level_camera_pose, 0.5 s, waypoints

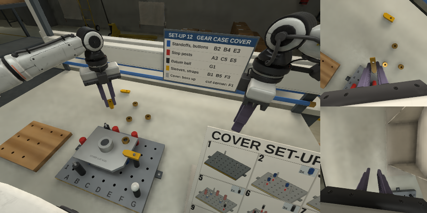R 242 331 286, 0 100 0, -51 0 -86, 27. L -215 392 459, 0 100 2, 90 -1 45, 19. Base. Camera 500, 0 67 74, 100 0 0
R560583321500600500449500414027 L446598365500600502590499545019 B500500500

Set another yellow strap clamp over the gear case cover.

L447591339500600500598500480000
